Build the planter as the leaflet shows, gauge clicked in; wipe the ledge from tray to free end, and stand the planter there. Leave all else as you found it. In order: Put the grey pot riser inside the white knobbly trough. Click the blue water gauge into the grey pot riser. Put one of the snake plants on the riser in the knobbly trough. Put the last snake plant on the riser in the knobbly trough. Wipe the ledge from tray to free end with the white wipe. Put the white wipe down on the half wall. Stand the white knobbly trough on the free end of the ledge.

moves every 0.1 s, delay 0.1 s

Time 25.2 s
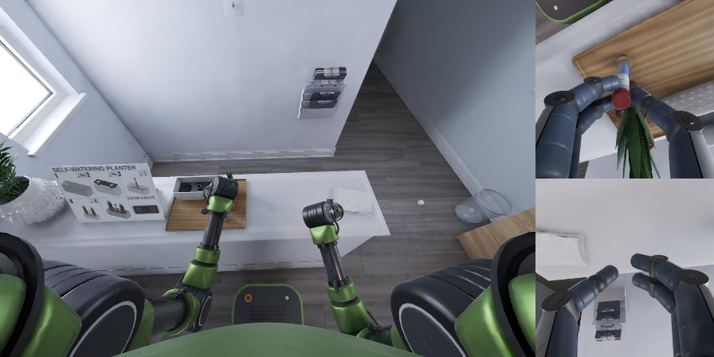C557 R558686334500587550400500500014t500484645i512515646m488515646e561656225 L450694339501600500412500547008t500512646i512488647m488488647e447658249 E500556

Lt500487494i500508496m500510496
Lt500479489i500513493m500515493
L499490500t500484492i500511495m500512495
L499473500t500486493m500512495
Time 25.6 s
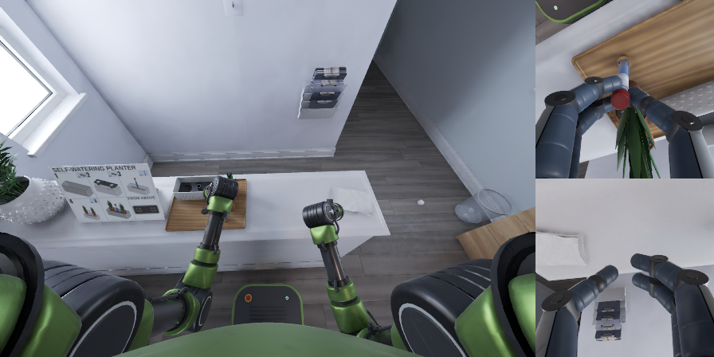C557 R558686334500587550400500500014t500484645i512515646m488515646e561656225 L450694339501600500412500547004t500510644i512489646m488489646e447658249 E500556

L491459506i500511496
L477455515
L463458524t500487494
L455464531499500501500
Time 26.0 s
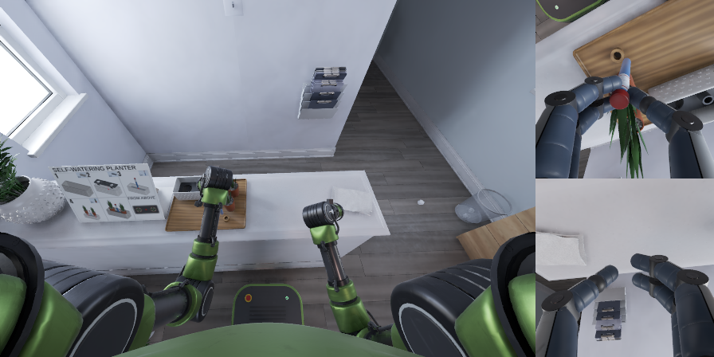C557 R558686334500587550400500500014t500484645i512515646m488515646e561656225 L443679344501600500412500547004t500510644i512488646m488489646e448657257 E500556

L452471537
L452477542t500486494i500513495m500513495
L455484546t500485492i500513494m500514494
L457490550t500483491i500515493m500516493
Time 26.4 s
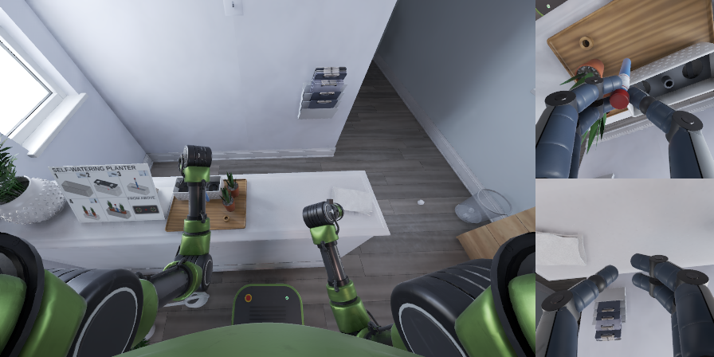C557 R558686334500587550400500500014t500484645i512515646m488515646e561656225 L427670358500600499412501547004t500510644i512489646m488489646e445653273 E500556

L460495551t500480489i500517492m500517492
L462498551t500481490
L469505542
L480515527
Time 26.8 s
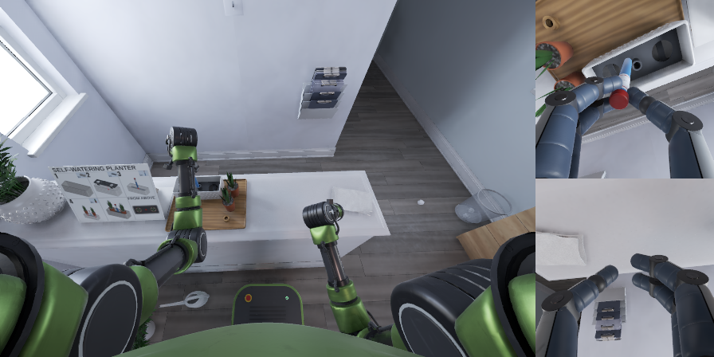C557 R558686334500587550400500500014t500484645i512515646m488515646e561656224 L415669374500600499412501547003t500509644i512489646m488489646e441648286 E500556

L491518513
L498513503
Lt500484492i500515493m500516493
L501501498t500488495i500511495m500512495
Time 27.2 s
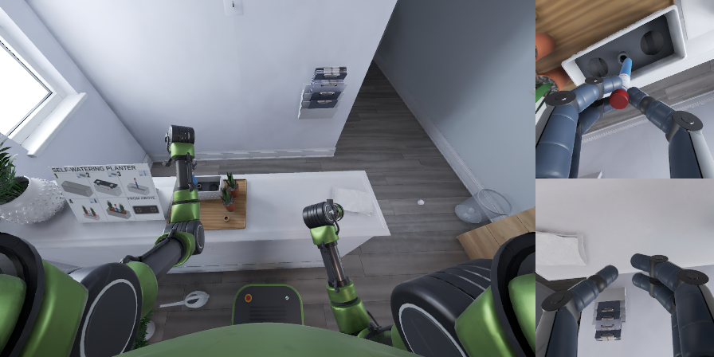C557 R558686334500587550400500500014t500484645i512515646m488515646e561656224 L411674380500600499412500547003t500509644i512489646m488489646e439645290 E500556

hold
hold
L499503500499500497500
L498506500498500494500
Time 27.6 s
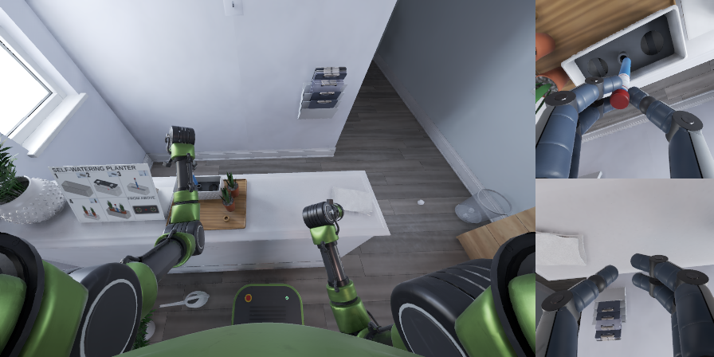C557 R558686334500587550400500500014t500484645i512515646m488515646e561656224 L411675380500600500412500547004t500510644i512489646m488489646e439645290 E500556

L498508500498500493500
L499508499
L500505499
L500502499500500499500
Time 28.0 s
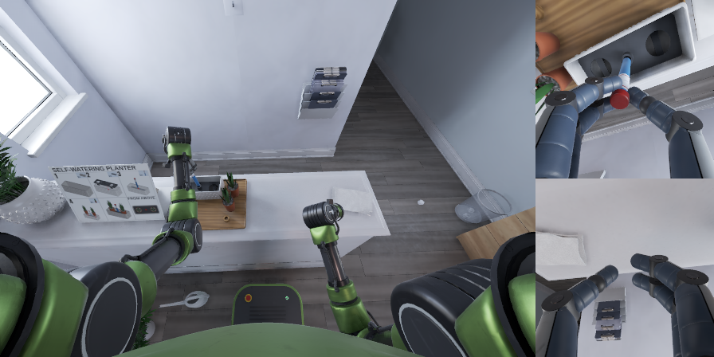C557 R558686334500587550400500500014t500484645i512515646m488515646e561656224 L411678380507600497412507547004t500510644i512489646m488489646e438644291 E500556

hold
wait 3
L500500498
L500502498
L500504498
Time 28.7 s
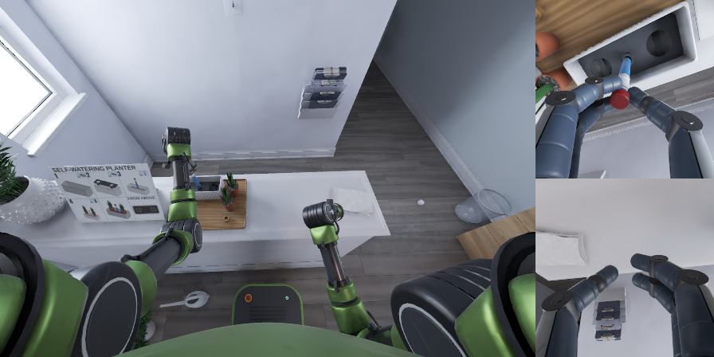C557 R558686334500587550400500500014t500484645i512515646m488515646e561656224 L411678380507600497412508547004t500510644i512489646m488489646e437644291 E500556

L500505499
L500506499
hold
hold
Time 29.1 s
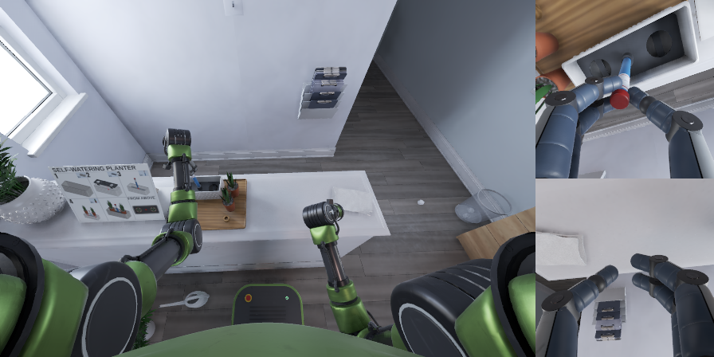C557 R558686334500587550400500500014t500484645i512515646m488515646e561656224 L411680380507600497412508547004t500510644i512489646m488489646e437644291 E500556

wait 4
L501499498
hold
hold
hold
L501506499
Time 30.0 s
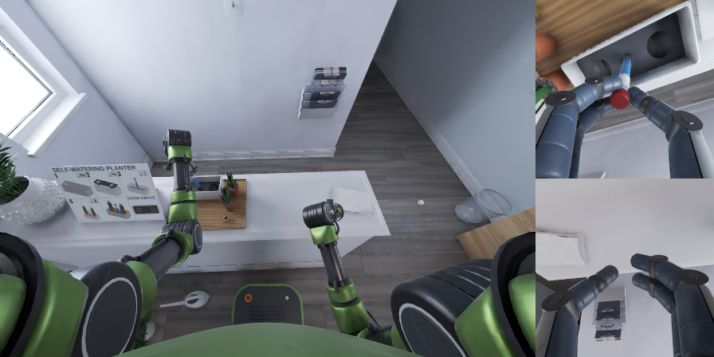C557 R558686334500587550400500500014t500484645i512515646m488515646e561656224 L411681380507600497412508547004t500510644i512489646m488489646e437645290 E500556

L501512499i500512494m500513494
L500516499
L500515499
L500513499
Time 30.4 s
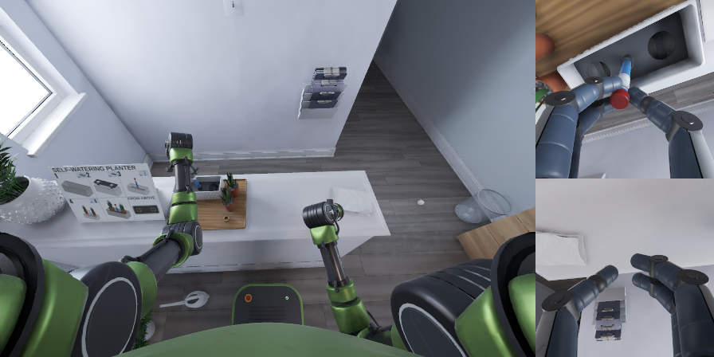C557 R558686334500587550400500500014t500484645i512515646m488515646e561656224 L411685380507600497412508547004t500510644i512489645m488489646e438645290 E500556

L501512498
L501512498t500485493i500514495m500514494
Lt500483492i500516494m500516493
L500506499t500480489m500517493
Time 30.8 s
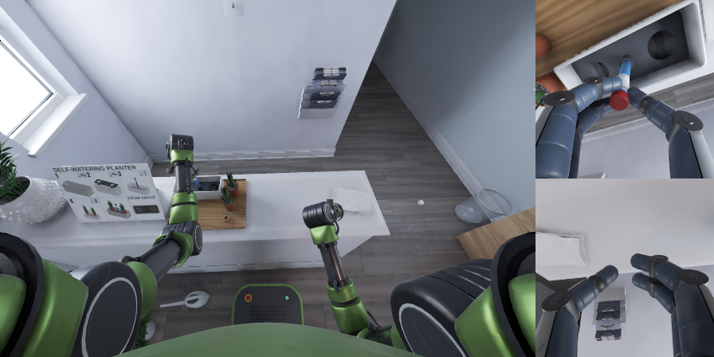C557 R558686335500587550400500500014t500484645i512515646m488515646e561656226 L410686381507600498412507547003t500509644i512489645m488489645e437645291 E500556

L500502499t500480489
L500497499
L500494498i500517493m500518492
L501493498
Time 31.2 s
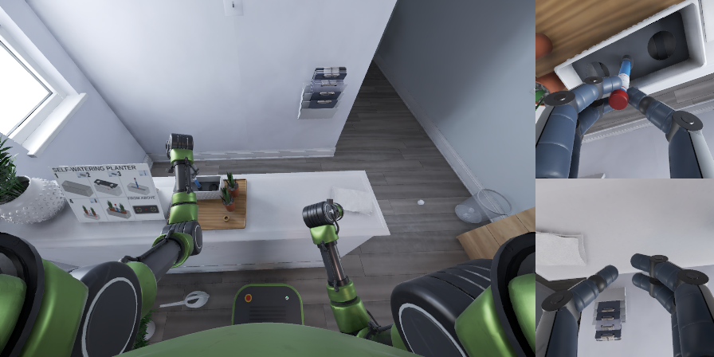C557 R558686334500587550400500500014t500484645i512515646m488515646e561656225 L411685380508600497412508547003t500509643i512489646m488489646e438645290 E500556

Lt500483492i500515494m500516493
Lt500487494i500512495m500513495
hold
hold
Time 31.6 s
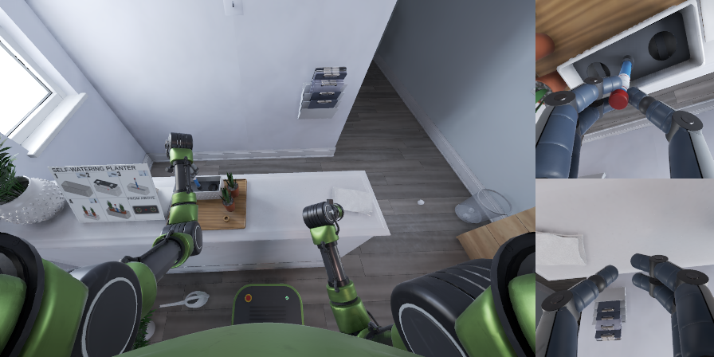C557 R558686334500587550400500500014t500484645i512515646m488515646e561656224 L411684380507600497412508547004t500509644i512489646m488489646e438645290 E500556

hold
L500502500t500490496i500509497m500510496
L500504499t500496499i500503499m500503499
Lt500501500i500499500m500499500
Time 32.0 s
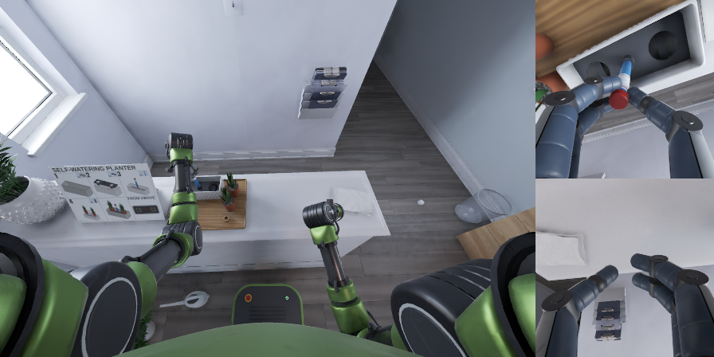C557 R558686334500587550400500500014t500484645i512515646m488515646e561656224 L411685380507600497412508547004t500510644i512488646m488489646e438645290 E500556

L500498498t500502500i500498500m500498500
L501484497t500503500i500497500m500497500
L503471493t500504500i500496500m500496500
L509472477503499499500t500515500i500486500m500487500
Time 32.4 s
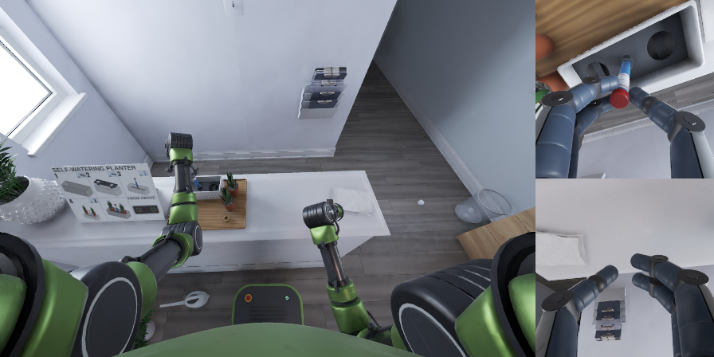C557 R558686334500587550400500500014t500484645i512515646m488515646e561656224 L411681379507600497412508547011t500513644i512485646m488485647e438645290 E500556

L516485458506498499500t500523500i500476499m500477499
L522500445508497498500t500527501i500473500m500474500
L527509440509496497500i500482500m500481500
L532515443511494497500i500492500m500490500
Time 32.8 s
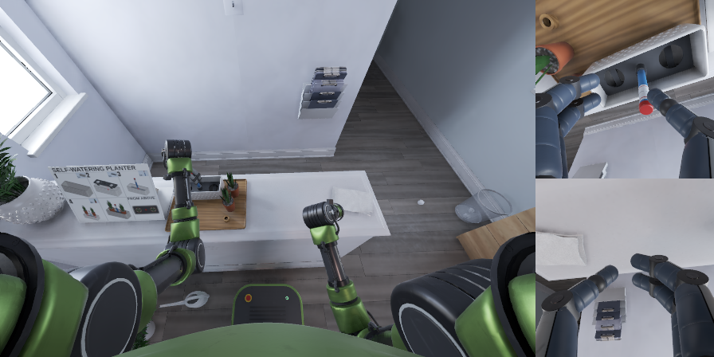C557 R558686334500587550400500500014t500484645i512515646m488515646e561656224 L416678366509599505411506545057t500537645i512462646m488463647e440651278 E500556

L537519448514494496500i500498500m500497500
L542522455516493496500
L546524461518492495500
L548525464518492495500
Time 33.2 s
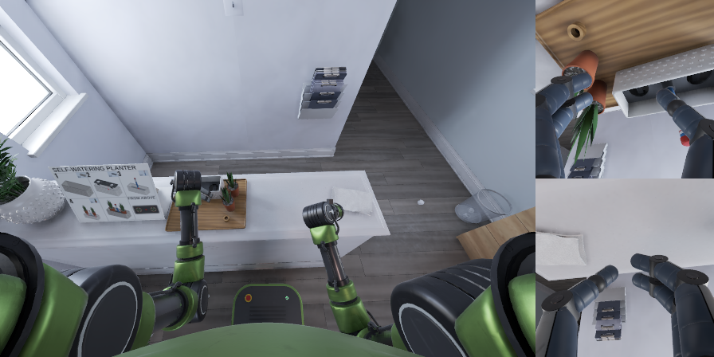C557 R558686334500587550400500500014t500484645i512515646m488515646e561656225 L432686348512596526407502537068t500543646i512458646m488458647e446658244 E500556

L547525467518492495500
L539522472516493496500
L530516479512495496500
L517510488507497497500
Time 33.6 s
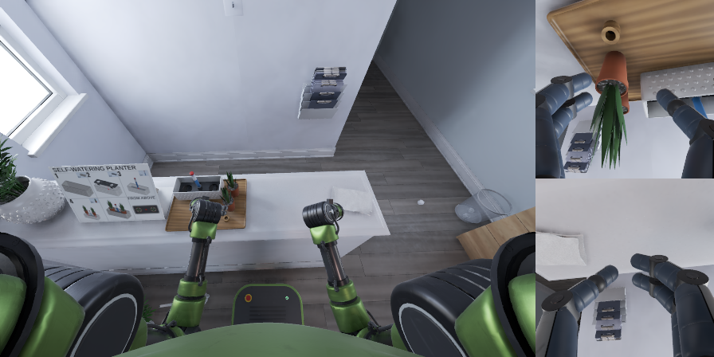C557 R558686335500587550400500500014t500484645i512515646m488515646e561656226 L446694338513588545404499529069t500543646i512458646m488458647e443656224 E500556

L508504494
hold
hold
hold
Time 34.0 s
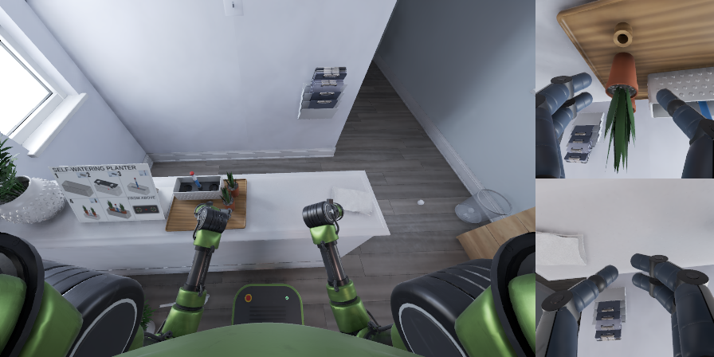C557 R558686335500587550400500500014t500484645i512515646m488515646e561656225 L448695337514587548404500528069t500543646i512458646m488458647e442655221 E500556

hold
hold
L504510512501500500500
L508520525
L511526534
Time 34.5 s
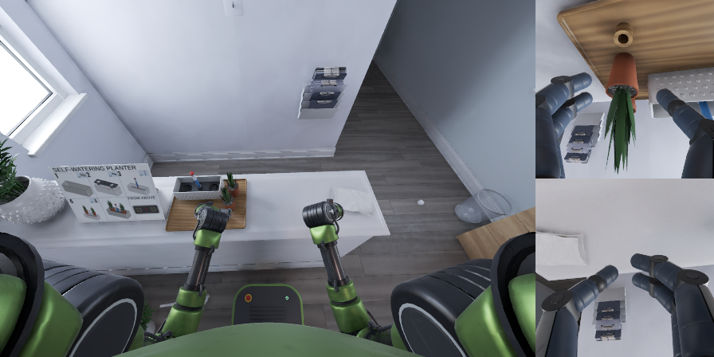C557 R558686335500587550400500500014t500484645i512515646m488515646e561656225 L449697339514587548404500527069t500543646i512458646m488458647e443656225 E500556

L511526536
L509523532
L507519527
L505512516
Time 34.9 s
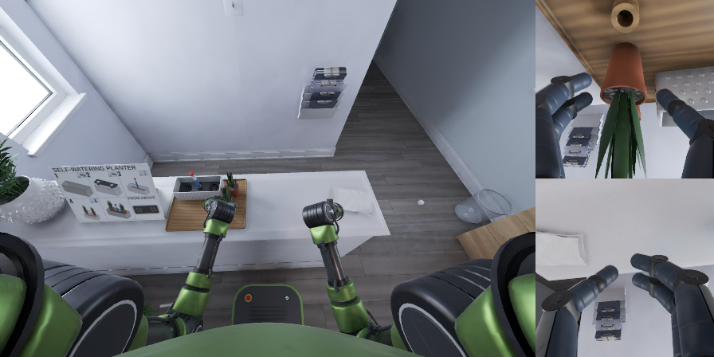C557 R558686334500587550400500500014t500484645i512515646m488515646e561656225 L452706351514587548404500528069t500543646i512458646m488458647e445658236 E500556

hold
hold
hold
hold
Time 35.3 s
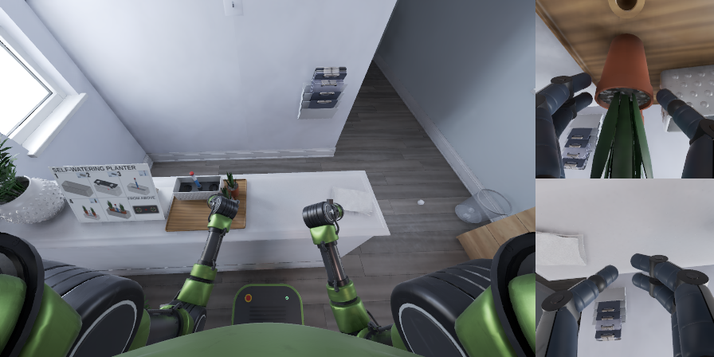C557 R558686334500587550400500500014t500484645i512515646m488515646e561656225 L453708354514586548404500528069t500543646i512458646m488458647e445658238 E500556

hold
hold
L499500499
L499500499
hold
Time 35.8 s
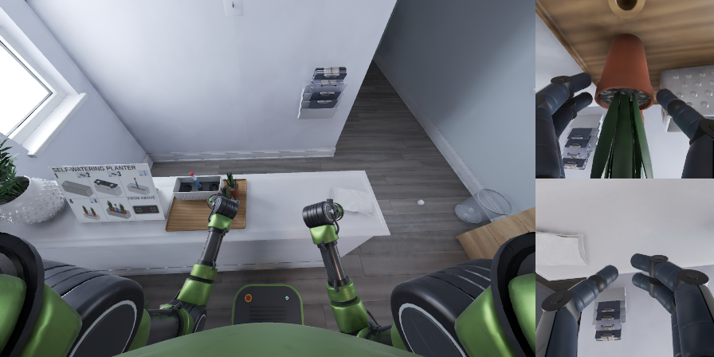C557 R558686334500587550400500500014t500484645i512515646m488515646e561656225 L453708354514586548404500528069t500543646i512458646m488458647e445658238 E500556

hold
hold
Lt500492500i500509500m500508500
Lt500488500i500512500m500512500
Lt500488500i500512500m500512500
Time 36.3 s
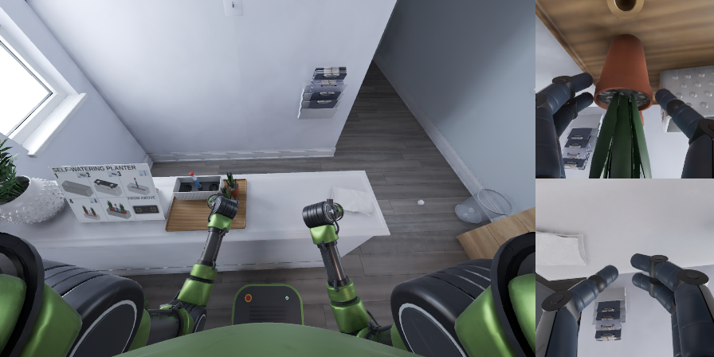C557 R558686334500587550400500500014t500484645i512515646m488515646e561656225 L453708355514586548404500528057t500537646i512464646m488463647e445658238 E500556

Lt500498500i500501500m500501500
Lt500493498i500505499m500504499
Lt500487497i500510498m500509498
Lt500484496i500513498m500512498
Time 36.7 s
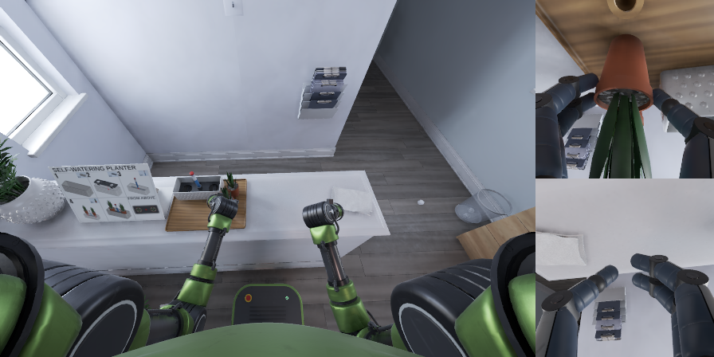C557 R558686334500587550400500500014t500484645i512515646m488515646e561656225 L453708354514586548404500528053t500535645i512465646m488465647e445658238 E500556

Lt500483496i500515497m500514497
L499490499
L498474499500500501500
L488463500
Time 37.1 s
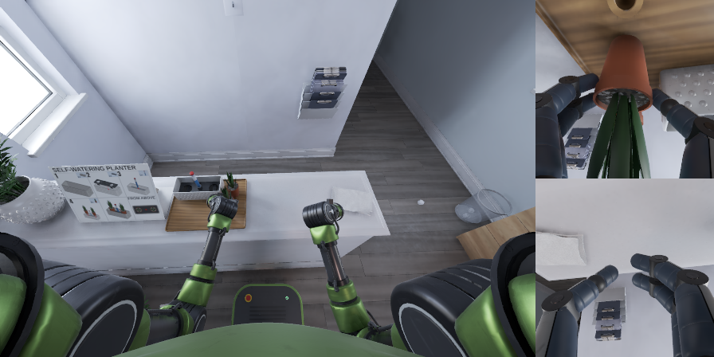C557 R558686334500587550400500500014t500484645i512515646m488515646e561656225 L453707354514587548404500528051t500534645i512465646m488466646e445658238 E500556

L470461500500499501500
L453465501500498500500
L443470502
L440473503500498500500
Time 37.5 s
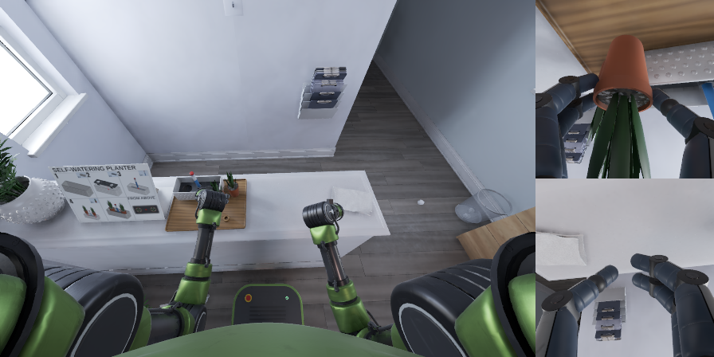C557 R558686334500587550400500500014t500484645i512515646m488515646e561656225 L442694355513587548404500526051t500534645i512465646m488466646e446658238 E500556

L439475503
L439476506500498501500
L439478510501497501500
L442483519
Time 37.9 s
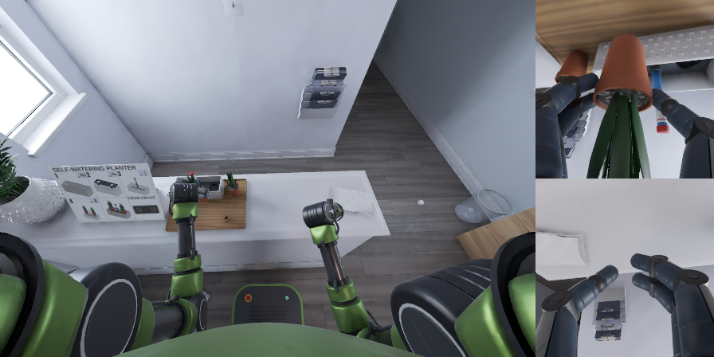C557 R558686334500587550400500500014t500484645i512515646m488515646e561656225 L418685358512587548403500524051t500534645i512465646m488466646e446658245 E500556

L446490529
L451496539500498500500
L456501546
L466508541
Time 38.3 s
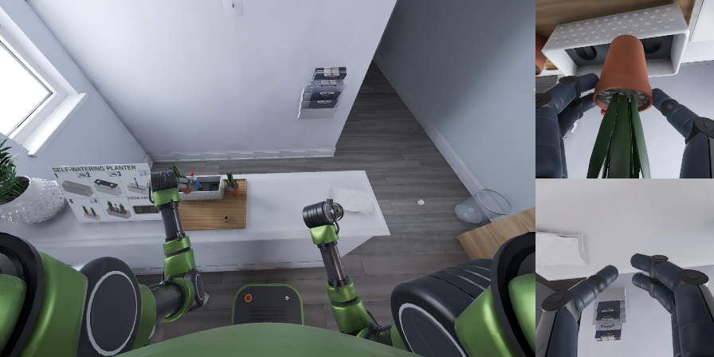C557 R558686334500587550400500500014t500484645i512515646m488515646e561656225 L400683371511587549403500522051t500534645i512465646m488466646e440656261 E500556

L478516527500499501500
L490518513
L497511503
hold
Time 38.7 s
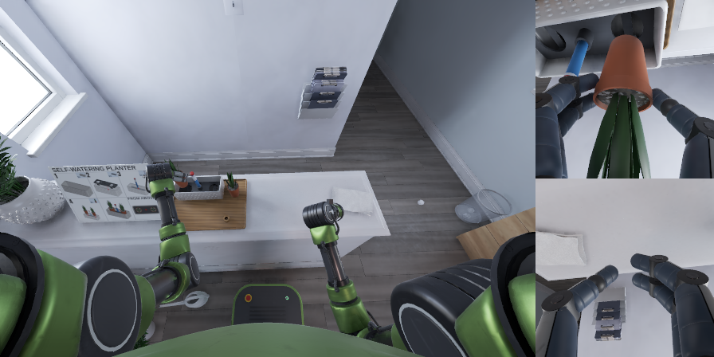C557 R558686334500587550400500500014t500484645i512515646m488515646e562656224 L394688378511587548402500522051t500534645i512465646m488466646e437654267 E500556

hold
L501500499
hold
L501506500
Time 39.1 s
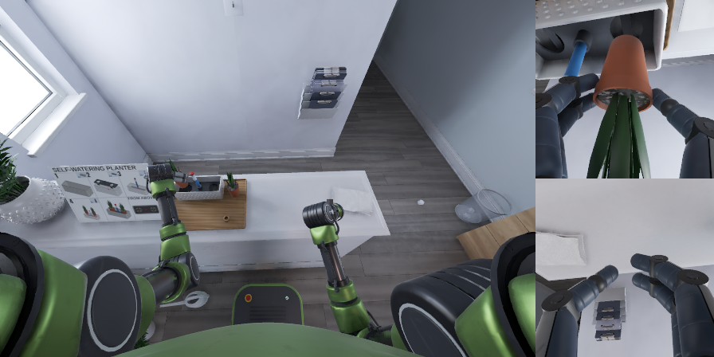C557 R558686334500587550400500500014t500484645i512515646m488515646e561656225 L394689378510587549402499522051t500534645i512465646m488466646e437654268 E500556

L502517501499500499500
L503528501
L502532500
L501530499
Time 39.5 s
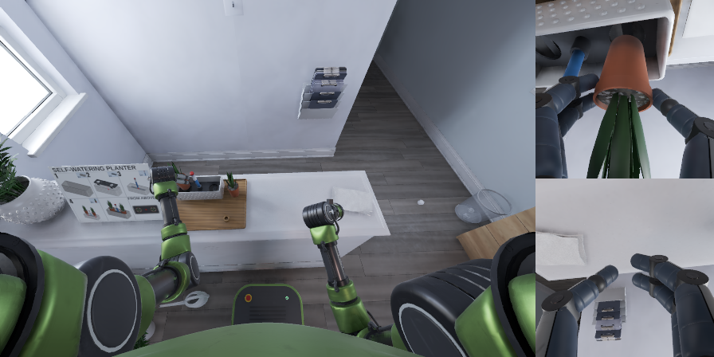C557 R558686334500587550400500500014t500484645i512515646m488515646e561656225 L394696379511587548402501522051t500534645i512465646m488466646e437654268 E500556

L500524499
L500516499
hold
L501502498
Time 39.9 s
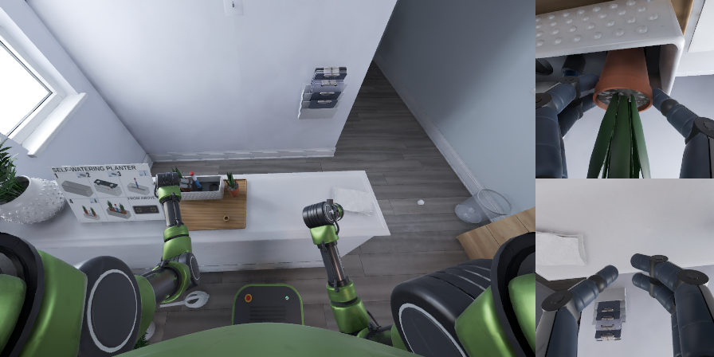C557 R558686334500587550400500500014t500484645i512515646m488515646e561656225 L394704379511587548402501522051t500534645i512465646m488466646e437654268 E500556

L501501498
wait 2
Lt500492499i500508499m500507499
L501500499t500499500i500500501m500500501
L501499499t500501500i500498500m500498500
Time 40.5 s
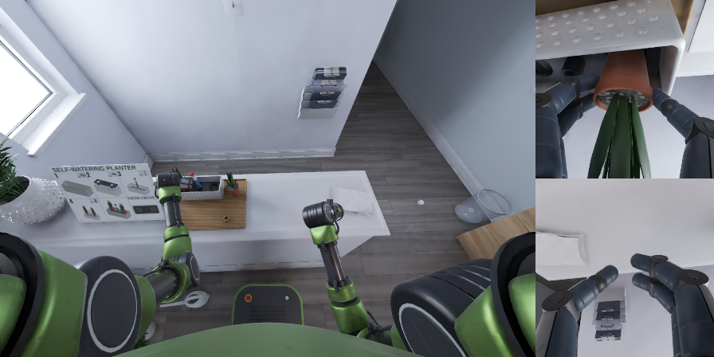C557 R558686334500587550400500500014t500484645i512515646m488515646e561656225 L394704379511587548402500522053t500535645i512465646m488465647e437654268 E500556

L500497498t500502500i500497500m500497500
L498486491t500503500i500497500m500497500
L498473482i500498500m500498500
L506467471500502500500i500499500
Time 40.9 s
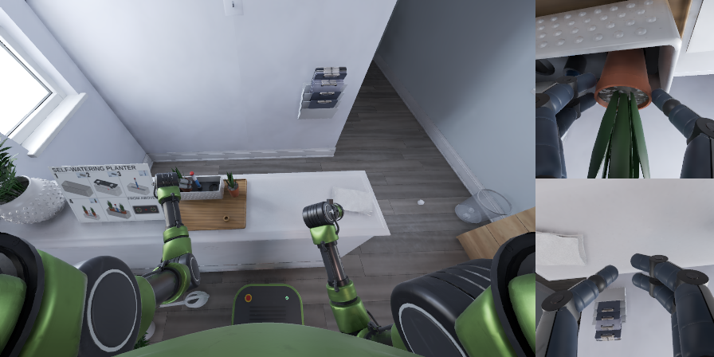C557 R558686334500587550400500500014t500484645i512515646m488515646e561656224 L394700376511587548402501521059t500538645i512462647m488462647e437655265 E500556

L518470463500506500500t500501500
L535481464500510500500t500501500
L548490469500514500500
L558497478500516500500t500501500
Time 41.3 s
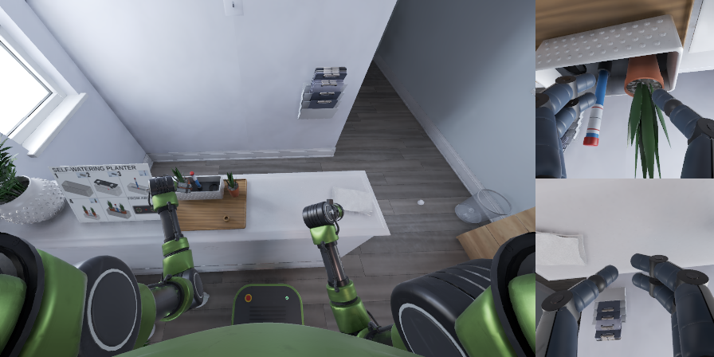C557 R558686334500587550400500500014t500484645i512515646m488515646e561656225 L402693366514587547404500529060t500538645i512461647m488462647e441657257 E500556

L563499486500517500500
L564500490500518500500
L564500492500518499500
L563500496501518499500
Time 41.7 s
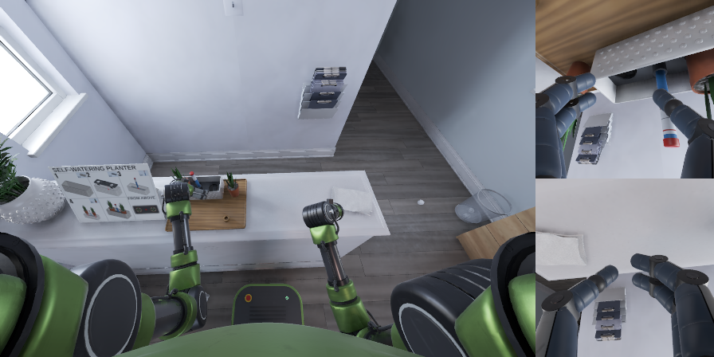C557 R558686334500587550400500500014t500484645i512515646m488515646e561656225 L423692361523587543412500548060t500539645i512461647m488462647e445658246 E500556

L560499503501517499500
L549499510501514499500
L536499515500511499500
L520499512
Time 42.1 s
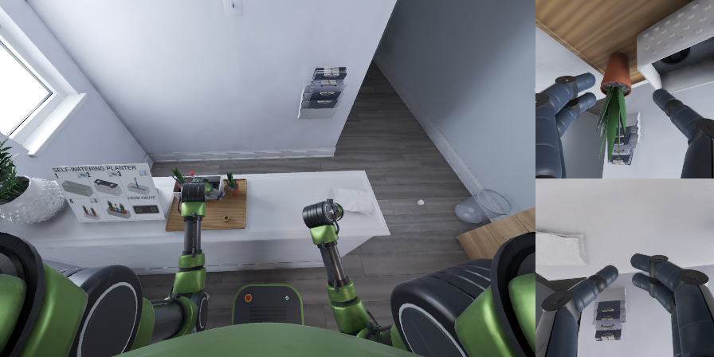C557 R558686335500587550400500500014t500484645i512515646m488515646e561656225 L443692362531587538423500564060t500539645i512461647m488462647e446658244 E500556

L509499506
hold
hold
hold
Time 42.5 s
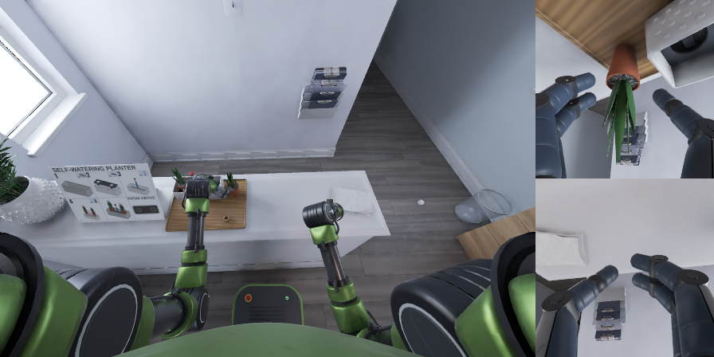C557 R558686334500587550400500500014t500484645i512515646m488515646e561656225 L447692364533587537425500567060t500539645i512461647m488462647e446658247 E500556

hold
hold
L507511508t500505500i500496500m500496500
L514522517501500500500
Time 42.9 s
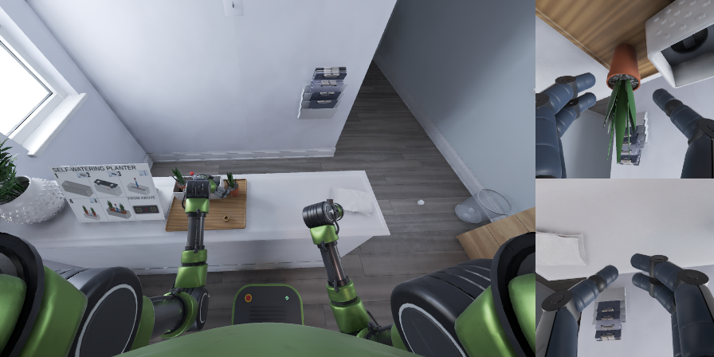C557 R558686334500587550400500500014t500484645i512515646m488515646e561656225 L447693365533587537425500567062t500540645i512461647m488461647e446658248 E500556

L519530522
L520531522
L518529519
L516524516
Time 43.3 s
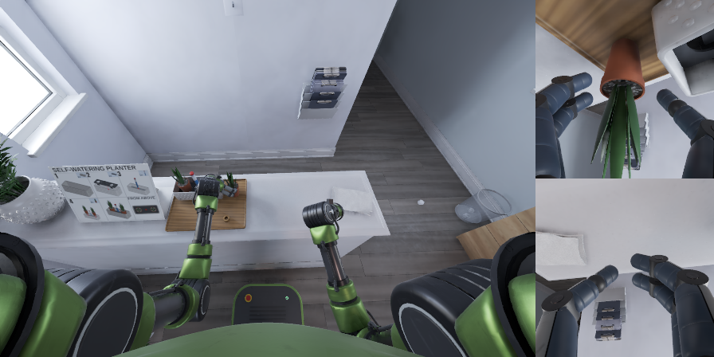C557 R558686334500587550400500500014t500484645i512515646m488515646e561656225 L454704373533587537425500567069t500544645i512458647m488458647e446657254 E500556

L510515510
hold
L501501500
hold
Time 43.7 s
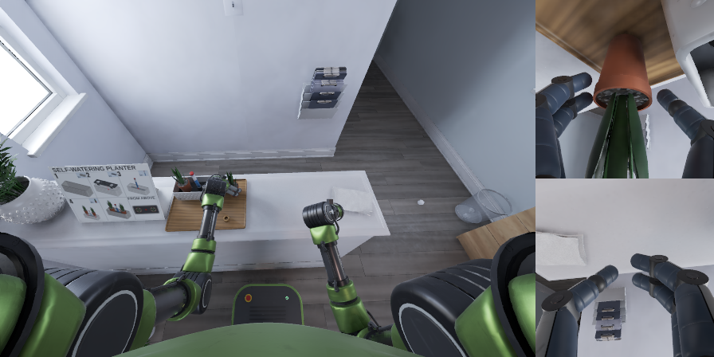C557 R558686334500587550400500500014t500484645i512515646m488515646e561656225 L456708376533587537425500567069t500544645i512458647m488458647e447657257 E500556

hold
Lt500491500i500508500m500508500
Lt500487500i500512500m500512500
Li500512500m500512500
Lt500498500i500501500m500501500
Lt500494499i500504499m500504499
